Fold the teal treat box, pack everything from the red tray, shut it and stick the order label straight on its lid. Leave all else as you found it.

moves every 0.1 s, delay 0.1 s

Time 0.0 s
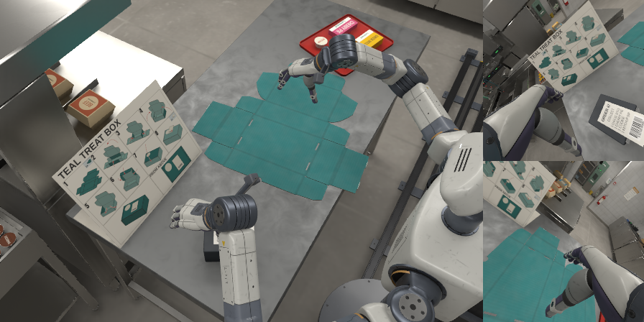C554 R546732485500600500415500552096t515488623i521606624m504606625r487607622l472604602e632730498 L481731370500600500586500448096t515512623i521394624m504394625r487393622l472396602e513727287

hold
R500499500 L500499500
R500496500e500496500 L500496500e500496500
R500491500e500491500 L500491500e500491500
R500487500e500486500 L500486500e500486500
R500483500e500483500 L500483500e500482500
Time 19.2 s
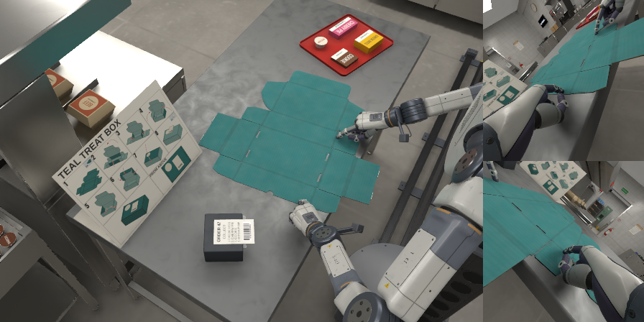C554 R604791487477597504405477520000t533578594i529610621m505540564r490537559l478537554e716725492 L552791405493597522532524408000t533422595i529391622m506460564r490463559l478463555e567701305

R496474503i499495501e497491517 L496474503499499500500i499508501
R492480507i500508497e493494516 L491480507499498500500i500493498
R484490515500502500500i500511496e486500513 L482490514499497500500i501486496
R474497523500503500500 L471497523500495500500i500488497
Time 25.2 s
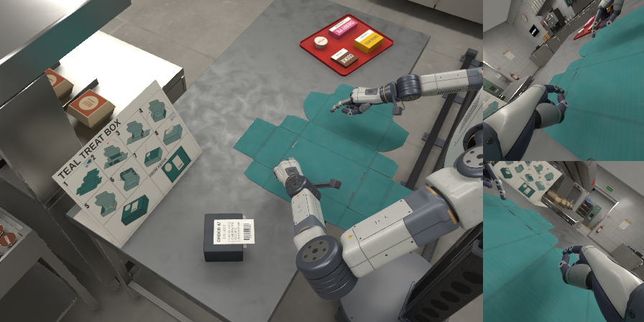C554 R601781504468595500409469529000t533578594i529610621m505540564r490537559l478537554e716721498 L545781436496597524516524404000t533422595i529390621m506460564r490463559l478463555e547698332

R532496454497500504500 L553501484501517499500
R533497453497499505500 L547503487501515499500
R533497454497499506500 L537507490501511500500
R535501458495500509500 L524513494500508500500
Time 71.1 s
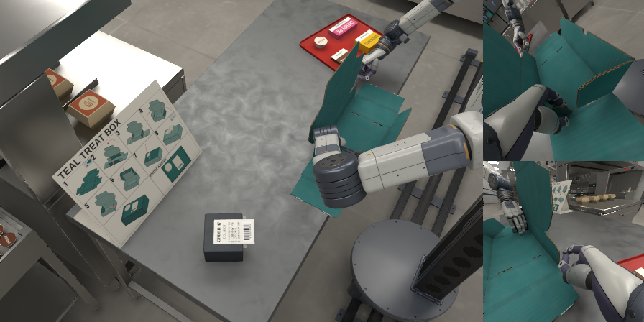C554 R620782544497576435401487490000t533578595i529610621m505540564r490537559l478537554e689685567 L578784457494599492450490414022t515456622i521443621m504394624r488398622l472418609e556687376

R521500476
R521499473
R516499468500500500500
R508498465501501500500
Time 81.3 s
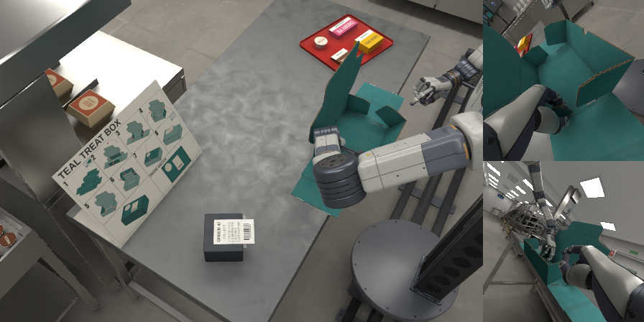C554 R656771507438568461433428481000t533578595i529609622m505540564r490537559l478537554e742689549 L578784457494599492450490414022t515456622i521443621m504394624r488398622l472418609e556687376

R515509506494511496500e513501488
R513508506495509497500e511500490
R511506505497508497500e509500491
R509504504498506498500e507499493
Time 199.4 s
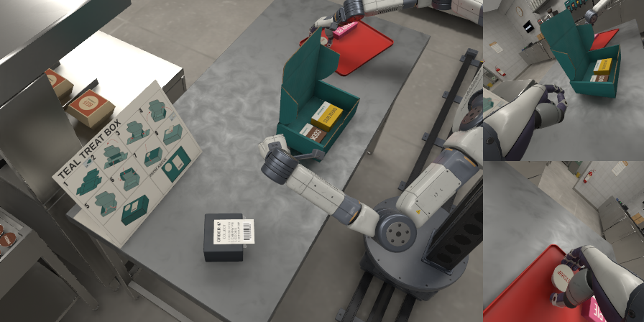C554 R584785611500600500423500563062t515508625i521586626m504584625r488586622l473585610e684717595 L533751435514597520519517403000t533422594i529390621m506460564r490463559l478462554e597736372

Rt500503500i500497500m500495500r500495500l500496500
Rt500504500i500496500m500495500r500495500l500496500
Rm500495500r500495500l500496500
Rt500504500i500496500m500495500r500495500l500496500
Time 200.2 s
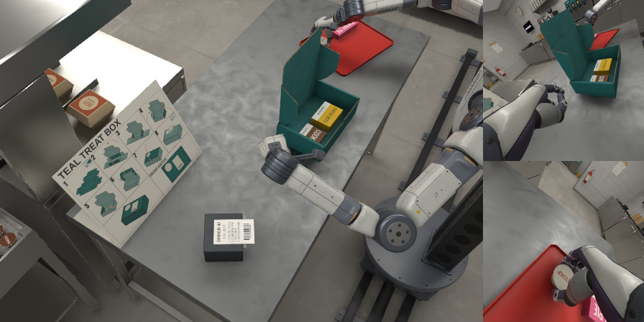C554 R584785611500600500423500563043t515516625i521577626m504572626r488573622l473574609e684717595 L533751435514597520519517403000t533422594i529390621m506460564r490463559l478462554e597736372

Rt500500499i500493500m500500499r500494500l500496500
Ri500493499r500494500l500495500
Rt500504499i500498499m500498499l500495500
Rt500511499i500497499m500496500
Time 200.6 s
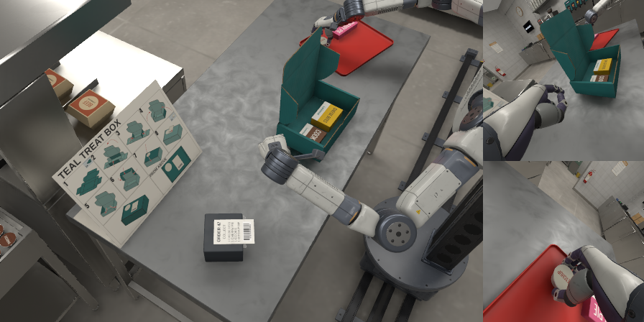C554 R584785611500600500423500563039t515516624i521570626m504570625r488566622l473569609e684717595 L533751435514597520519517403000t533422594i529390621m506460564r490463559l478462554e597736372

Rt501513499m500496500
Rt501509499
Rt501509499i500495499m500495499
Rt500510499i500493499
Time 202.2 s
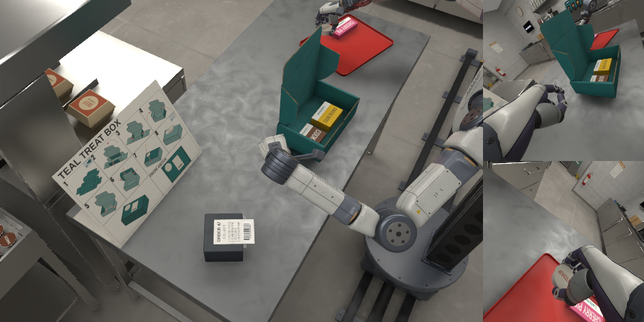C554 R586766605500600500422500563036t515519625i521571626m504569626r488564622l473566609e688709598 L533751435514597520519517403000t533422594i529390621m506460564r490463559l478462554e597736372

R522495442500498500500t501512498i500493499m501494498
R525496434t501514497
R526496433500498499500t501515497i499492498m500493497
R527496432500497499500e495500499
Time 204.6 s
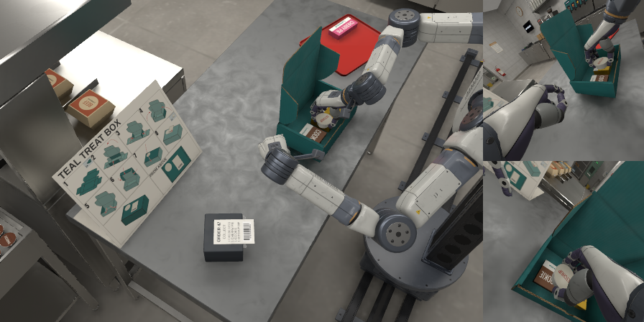C554 R570760481500600500418500557035t516520624i520571625m503569625r488564622l473566609e632713539 L533751435514597520519517403000t533422594i529390621m506460564r490463559l478462554e597736372

hold
hold
R494505504
R488511509
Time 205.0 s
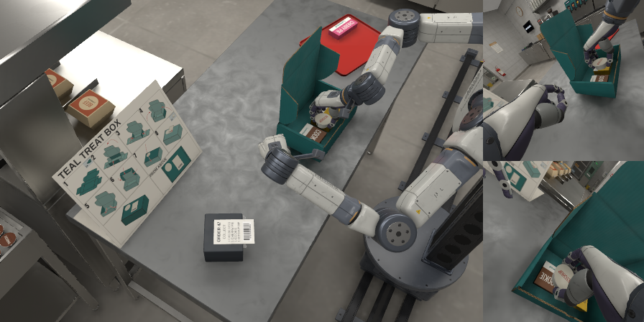C554 R569760481499600500418500557035t515520624i520570625m504569625r488564622l473566609e632713539 L533751435514597520519517403000t533422594i529390621m506460564r490463559l478462554e597736372

R485519511
R487526510
R492534506500499499500e503514498
R497538502t501514498e505521496
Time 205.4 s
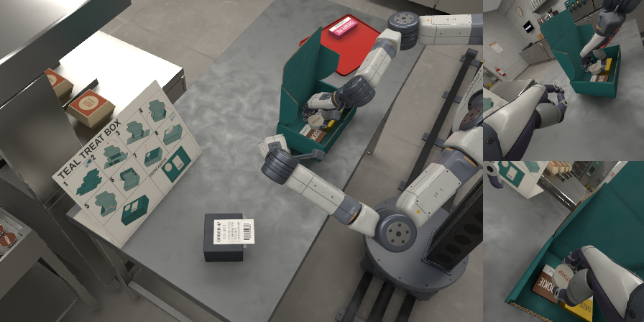C554 R564768485500600500418500557035t515520624i520570625m504569625r488564622l473566609e633717539 L533751435514597520519517403000t533422594i529390621m506460564r490463559l478462554e597736372

R500532500e506525495
R501523499
R500511500
R500504500
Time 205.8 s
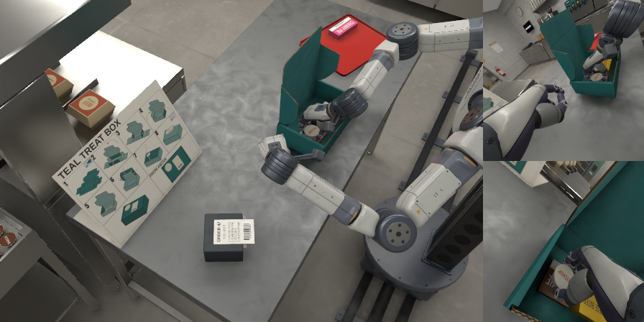C554 R563781485501600500417501556035t515519624i520570625m504569625r488564622l473566609e635725537 L533751435514597520519517403000t533422594i529390621m506460564r490463559l478462554e597736372

hold
hold
Rt501511498i500495499m500494498
Rt500504500i500498500m500498500
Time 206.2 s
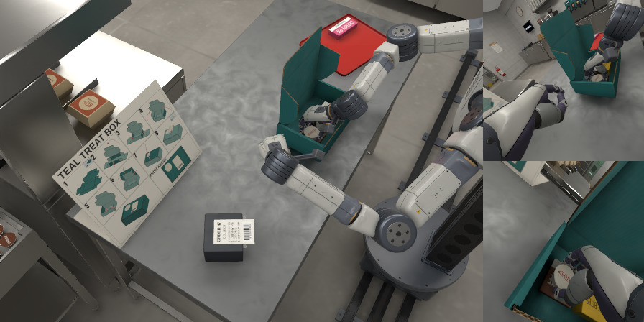C554 R563782485500600500417500556035t515519624i520570625m504569625r488564622l473566609e635726537 L533751435514597520519517403000t533422594i529390621m506460564r490463559l478462554e597736372

Rt500499500i500501500m500501500r500501500l500501500
Rt500497500i500503500m500503500r500504500l500504500
Rt500495500i500505500m500505500r500506500l500506500
Rt500484500i500518500m500519500r500519500l499522500
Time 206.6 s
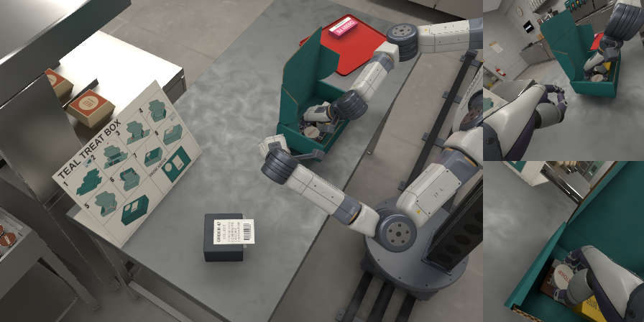C554 R563782485500600500417500556040t515517624i521573625m504571625r488566622l473568609e635726537 L533751435514597520519517403000t533422594i529390621m506460564r490463559l478462554e597736372

Rt500483500i500524499m500520500r500525500l499524498
Rt500490500i500523498
Ri500507499r500510499
Ri500497501
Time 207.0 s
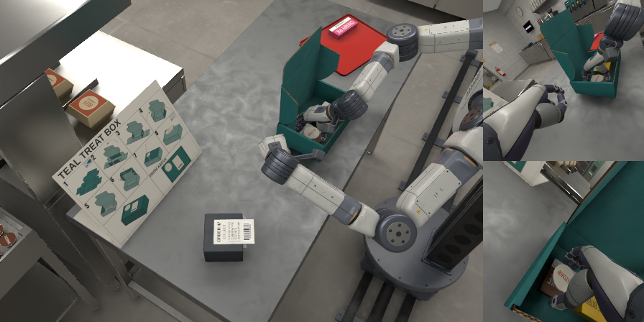C554 R563782485500600500417500556078t515501625i521598624m504591625r488591622l473590609e635726537 L533751435514597520519517403000t533422594i529390621m506460564r490463559l478462554e597736372

Ri500494501
hold
R500498500
R500491500
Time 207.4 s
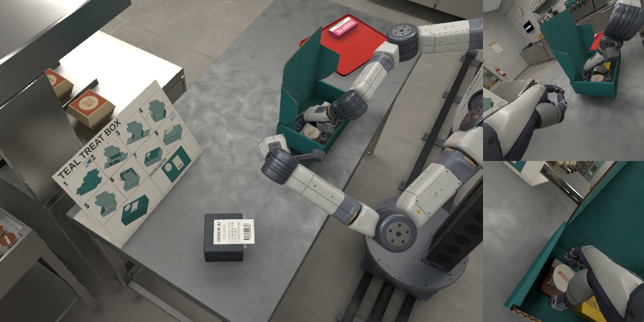C554 R563782485500600500417500556076t515501625i521592625m504592625r488592622l473590609e635726537 L533751435514597520519517403000t533422594i529390621m506460564r490463559l478462554e597736372

R500482500
R500470500
R501461500
R506465501
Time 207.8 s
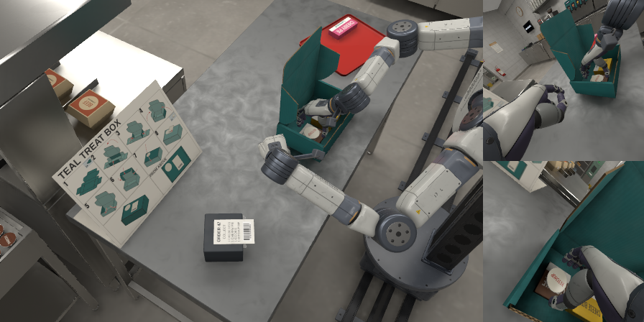C554 R563772485500600500417500556076t515502625i521592625m504592625r488592622l473590609e634723538 L533751435514597520519517403000t533422594i529390621m506460564r490463559l478462554e597736372

R514474502
R527483504e504491519
R538487505e505484525
R544490509e508486529
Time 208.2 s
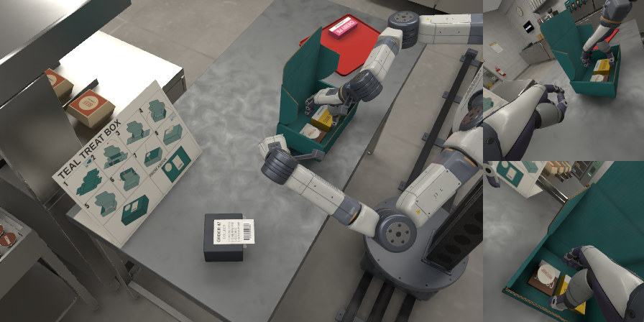C554 R571762486500600500417500556076t515502625i521592625m504592625r488592622l473590609e635718543 L533751435514597520519517403000t533422594i529390621m506460564r490463559l478462554e597736372

R544492514e512494530
R543495526e518500536
R541499537e525502543
R542501547e534503550
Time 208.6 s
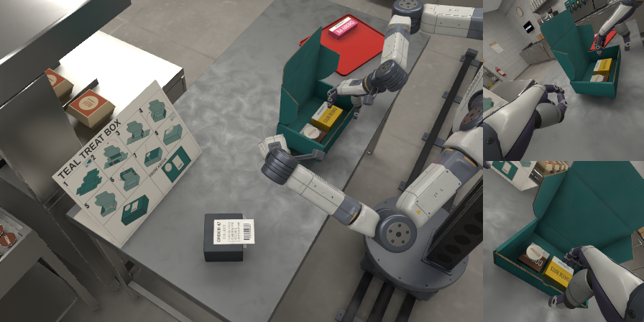C554 R589759495500600500417500556076t515502625i521592625m504592625r488592622l473590609e639714556 L533751435514597520519517403000t533422594i529390621m506460564r490463559l478462554e597736372

R545501553e542499553
R544500559e552496556
R541499563e561495554
R534498568500501499500e570492551
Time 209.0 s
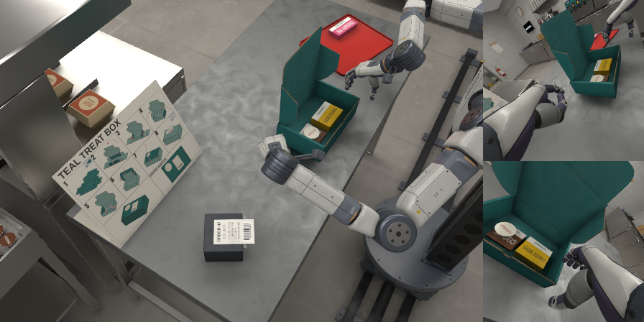C554 R607759518500600500417500556076t515502625i521592625m504592625r488592622l473590609e656714578 L533751435514597520519517403000t533422594i529390621m506460564r490463559l478462554e597736372

R526499570500502500500e573491541
R514500573500503500500e572492532
R505501575500504499500e566496522
R499501575500505499500e555494514
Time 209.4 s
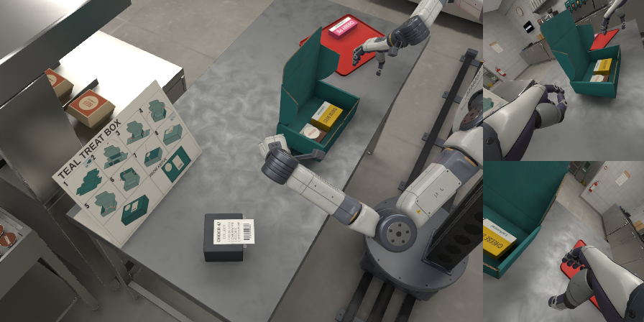C554 R615759548500600499419500559076t515502625i521592625m504592625r488592622l473590609e686711597 L533751435514597520519517403000t533422594i529390621m506460564r490463559l478462554e597736372

R497501575500505500500e547491509
R497500575501505501500e538491505
R497500575501505501500
R497501575500505500500
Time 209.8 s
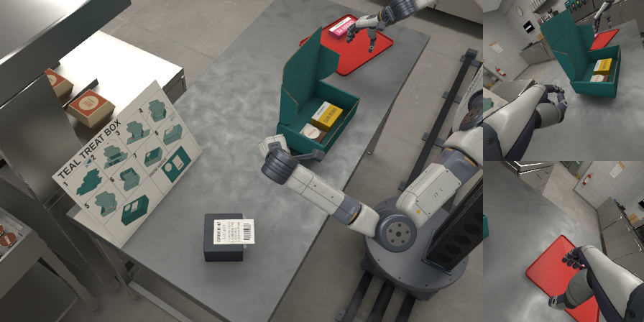C554 R614759580500600500423500564076t515502625i521592625m504592625r488592622l473590609e706708602 L533751435514597520519517403000t533422594i529390621m506460564r490463559l478462554e597736372

R497501576500505500500
R497501575500505501500
R497501574501505501500e502497500
R498502568501505500500e496498500
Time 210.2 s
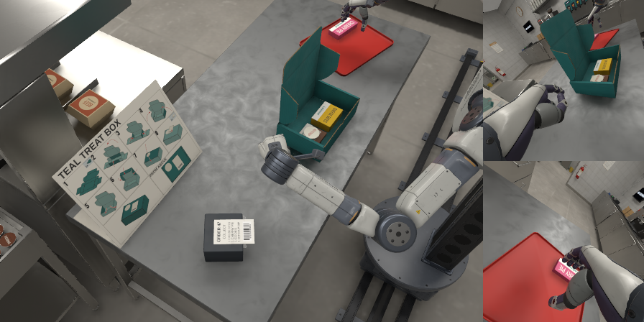C554 R612759612500600499428501569076t515502625i521592625m504592625r488592622l473590609e713707602 L533751435514597520519517403000t533422594i529390621m506460564r490463559l478462554e597736372

R497503560501504500500e491500500
R497509544500503500500e489502500
R497514528
R498518512501501500500
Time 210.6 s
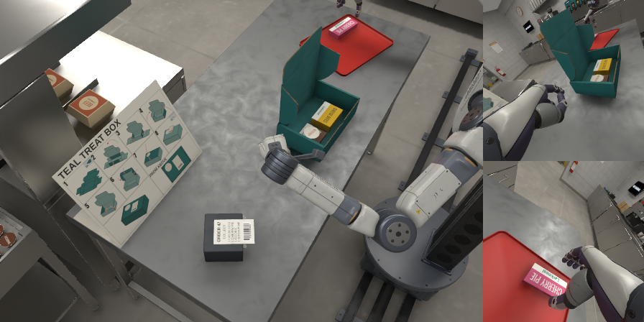C554 R611762634500600499432501573076t515502625i521592625m504592625r488592622l473590609e710706602 L533751435514597520519517403000t533422594i529390621m506460564r490463559l478462554e597736372

R499519503
R500512500
hold
R500500499
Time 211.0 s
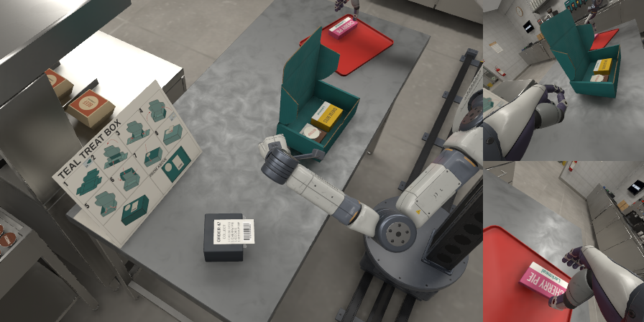C554 R611768636500600500432500573076t515502625i521592625m504592625r488592622l473590609e708709602 L533751435514597520519517403000t533422594i529390621m506460564r490463559l478462554e597736372

hold
hold
hold
R500505500t500504500i500495500m500495500r500496500l500499500
R500511500
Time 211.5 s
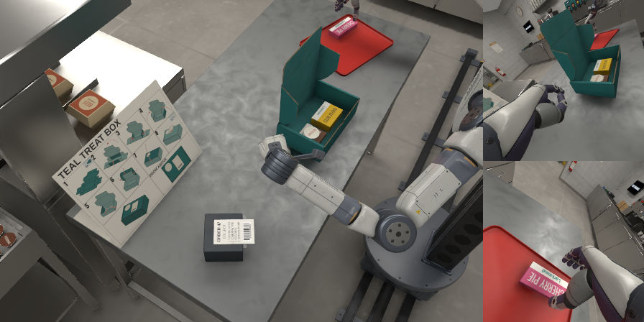C554 R611768636500600500432500573075t515502625i521592625m504592625r488592621l473590609e709709602 L533751435514597520519517403000t533422594i529390621m506460564r490463559l478462554e597736372

R499520499
R499526499500499501500t500503500i500498500m500499500l499503499
R499529499t500508500i500495500m500498500r500499500
R500528499t500501500i500499500m500499500
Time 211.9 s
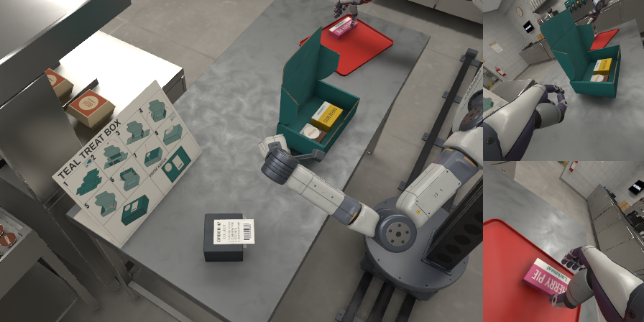C554 R610777636500600500431500573066t515506625i521587625m504587625r488589621l474586610e708712601 L533751435514597520519517403000t533422594i529390621m506460564r490463559l478462554e597736372

R500522498500499500500i500501500m500501500
R500515499m500501500
R500508500
hold
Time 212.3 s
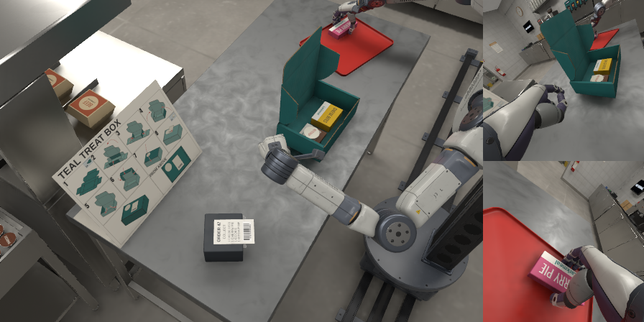C554 R610785635500600500431500572065t515507625i521587625m504587625r488588621l473587610e707716600 L533751435514597520519517403000t533422594i529390621m506460564r490463559l478462554e597736372

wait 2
Rt500504500i500495500m500495500r500495500l499499499
Rl499499499
Rt500504500i500495500m500495500r500495500l499500499
Rt500504500i500495500m500495500r500495500l499502499
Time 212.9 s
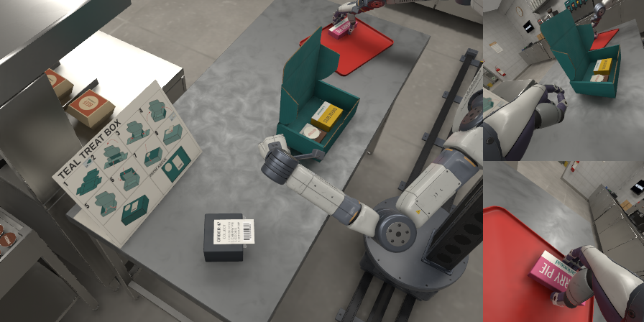C554 R610785636499600500431500572058t515510625i521582625m504583625r488584621l473583611e707716600 L533751435514597520519517403000t533422594i529390621m506460564r490463559l478462554e597736372

Ri500495500m500495500r500495500l499503498
Rt500499500i500495500m500495500r500495500l499506498
Rt500503500i500499500m501500500r500495500l499508498
Rt501510499i500498500
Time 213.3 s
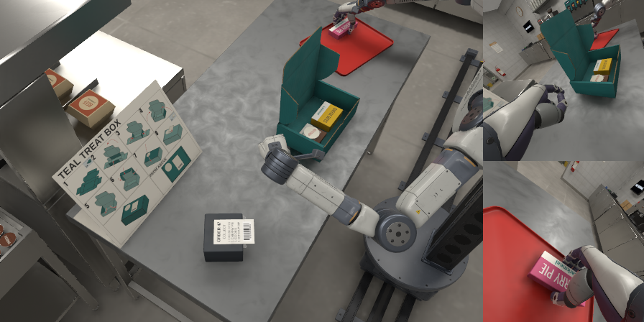C554 R610785636499600500431500572054t515509625i521578625m504578625r488578622l473584611e707716600 L533751435514597520519517403000t533422594i529390621m506460564r490463559l478462554e597736372

Rt501516498i500496499m500500499r500499500
Rt501516498i500494499m500497499r500498500
Rt500515498i500491499m500495499
hold
Rt499514498r500497499
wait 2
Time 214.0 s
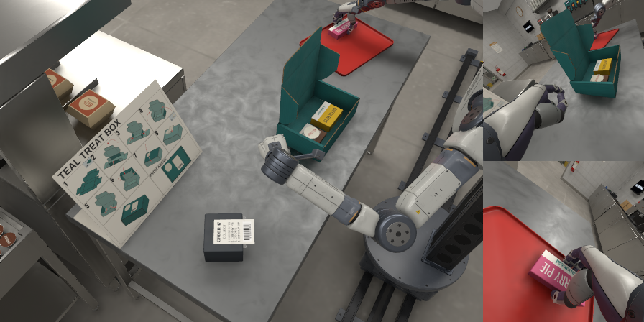C554 R610785636500600500431500572051t516513624i521579625m504579625r488578621l472590609e706716600 L533751435514597520519517403000t533422594i529390621m506460564r490463559l478462554e597736372

hold
R500495500
R500487500
R500475499e502488503
R500463498e506484503
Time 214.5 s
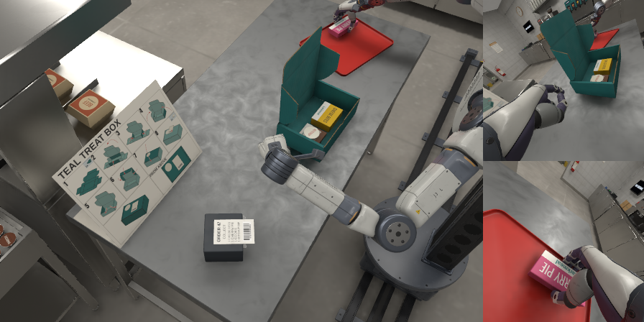C554 R610782636500600500431500572051t515513624i521578625m504579625r487578621l472590609e707715600 L533751435514597520519517403000t533422594i529390621m506460564r490463559l478462554e597736372

R501460494e507484503
R501464487
R501475475500498500500
R501485463t498515498
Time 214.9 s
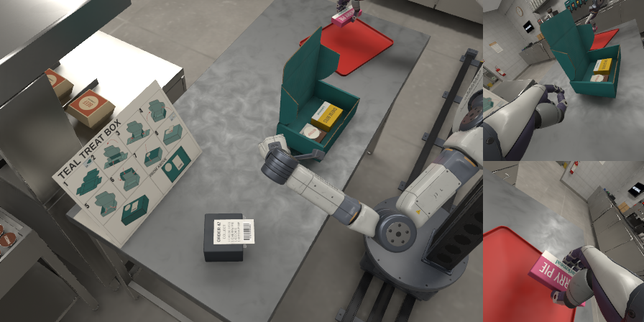C554 R611767631499600500431500572051t515513624i521578625m504579625r487578621l472590609e710709602 L533751435514597520519517403000t533422594i529390621m506460564r490463559l478462554e597736372

R501492449500497499500
R502495438500496499500
R502497430500495500500e500499500
R502497427500496500500
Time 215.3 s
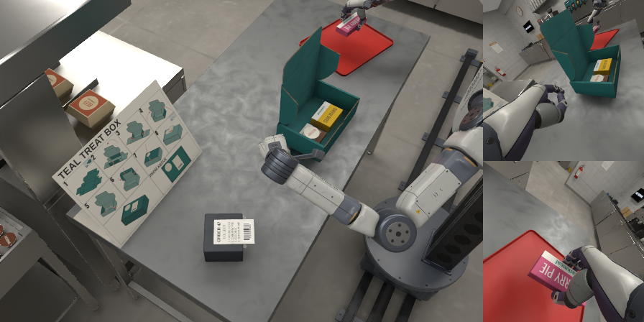C554 R612763609499600501427499568051t514513624i521578625m504579625r487578621l472590609e713708602 L533751435514597520519517403000t533422594i529390621m506460564r490463559l478462554e597736372

R502497427499496499500
R502497427499495499500
R502497427499495499500e474506498
R502498426499496499500e464504496
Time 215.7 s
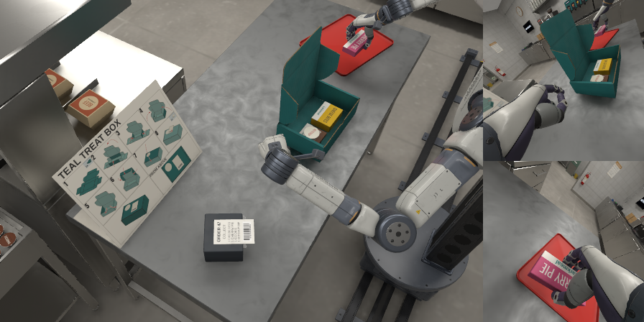C554 R614762578500600500423499564051t514513624i521578625m504579625r487578621l472590609e709709602 L533751435514597520519517403000t533422594i529390621m506460564r490463559l478462554e597736372

R502498427500496500500
R502497427500495500500
R498498427500496499500t501515499m500496500
R492498429500497499500e434511474
